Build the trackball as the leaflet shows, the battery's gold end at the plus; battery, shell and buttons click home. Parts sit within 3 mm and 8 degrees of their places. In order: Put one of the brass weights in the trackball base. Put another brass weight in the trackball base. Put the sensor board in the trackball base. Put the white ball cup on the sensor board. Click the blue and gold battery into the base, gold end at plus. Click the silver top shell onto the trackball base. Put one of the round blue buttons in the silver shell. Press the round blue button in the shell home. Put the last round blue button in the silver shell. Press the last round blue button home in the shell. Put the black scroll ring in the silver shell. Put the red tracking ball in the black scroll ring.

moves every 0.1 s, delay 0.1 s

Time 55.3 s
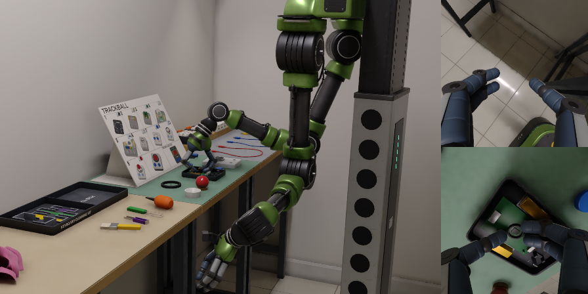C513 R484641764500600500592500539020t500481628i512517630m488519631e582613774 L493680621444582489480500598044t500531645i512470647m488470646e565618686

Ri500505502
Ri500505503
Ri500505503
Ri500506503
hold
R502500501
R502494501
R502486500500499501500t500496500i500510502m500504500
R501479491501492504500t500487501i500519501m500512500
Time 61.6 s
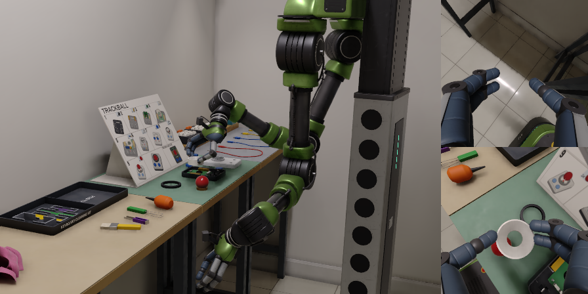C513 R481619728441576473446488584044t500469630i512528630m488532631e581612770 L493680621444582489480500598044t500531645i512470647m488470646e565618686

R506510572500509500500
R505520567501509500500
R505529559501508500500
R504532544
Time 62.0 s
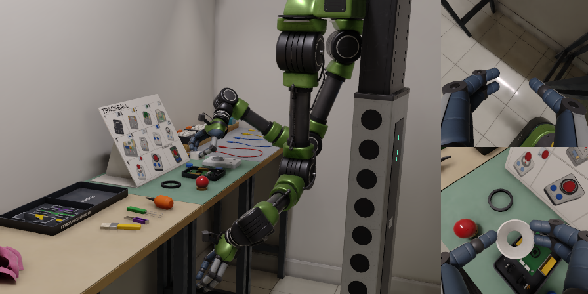C513 R482621751439576479455489588044t500469630i512528630m488532631e586614776 L493680621444582489480500598044t500531645i512470647m488470646e565618686

R503531528500504500500
R502524515
R502517507
R502510503
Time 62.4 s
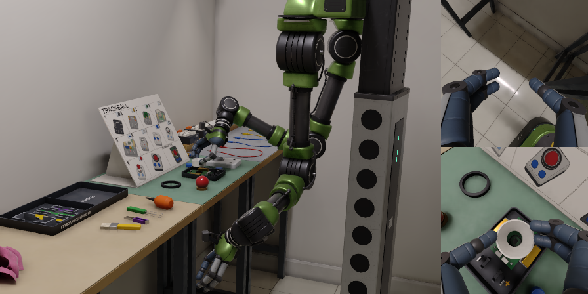C513 R482631762438576482459489591044t500469630i512528630m488532631e590615778 L493680621444582489480500598044t500531645i512470647m488470646e565618686

hold
hold
hold
hold
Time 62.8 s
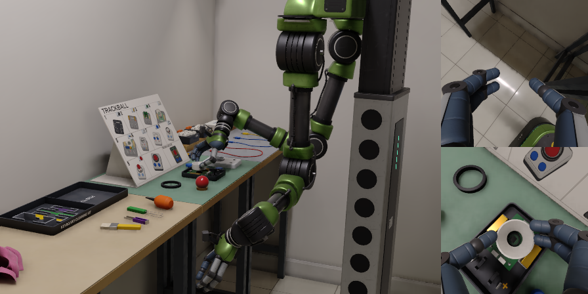C513 R482634763438577482460488591044t500469630i512528630m488532631e591615778 L493680621444582489480500598044t500531645i512470647m488470646e565618686

R501504499
R501508499
R501510499
R502509500t500501499m500497499
R503505501t500501500m500499500
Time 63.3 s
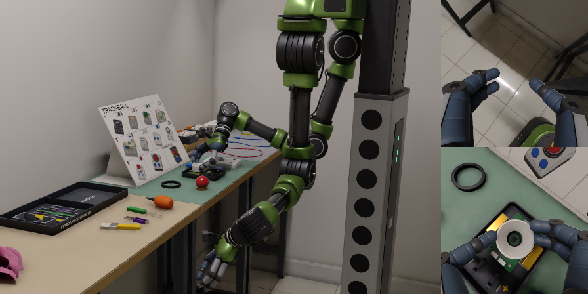C513 R482636763438576482460488591044t500469630i512528630m488532631e592615778 L493680621444582489480500598044t500531645i512470647m488470646e565618686

R504500501t500499500i500501500m500501501
Rt500498500i500503500m500502503
Rt500497503i500504501m500503505
Rt500496505i500505503m500504506
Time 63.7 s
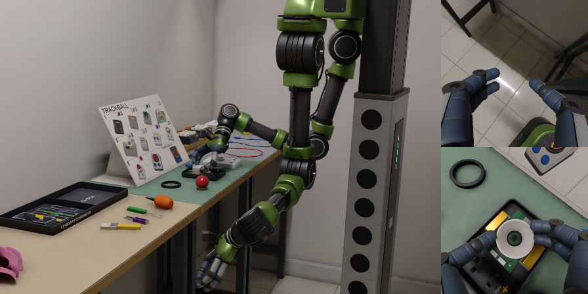C513 R483637763438576482460488591047t500467630i512529630m488534633e593616778 L493680621444582489480500598044t500531645i512470647m488470646e565618686

Ri500505505m500501502
Rm500499499
hold
R501498500m500500499
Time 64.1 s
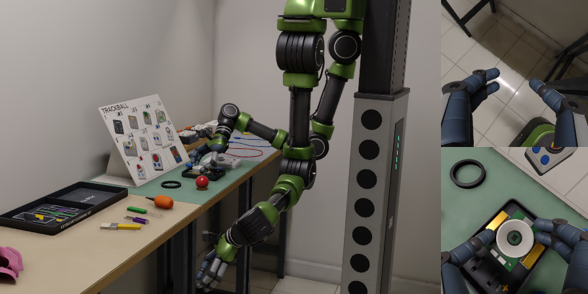C513 R483636763438577482460488591055t500463635i512535635m488535636e593616778 L493680621444582489480500598044t500531645i512470647m488470646e565618686

R501492500
R501485501t500504495i500496495m500496495
R499477506t500512495i500488495m500488495
R497474513500501499500i500488496m500488496
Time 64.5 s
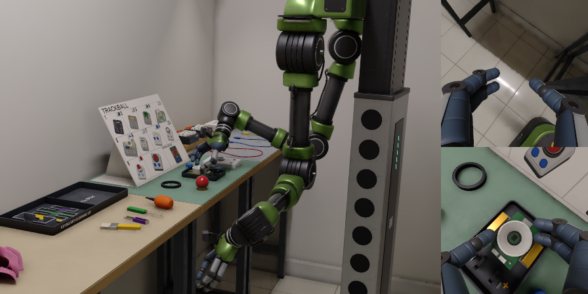C513 R483634763438577482460488591050t500466632i512533633m488533633e592615778 L493680621444582489480500598044t500531645i512470647m488470646e565618686

R495482528500503496500t500509498i500490499m500490499
R494494543500507493500t500506499
R495505556499510489500t500503499i500499500m500499500
R496510564499513486500t500507497i500496498m500496498
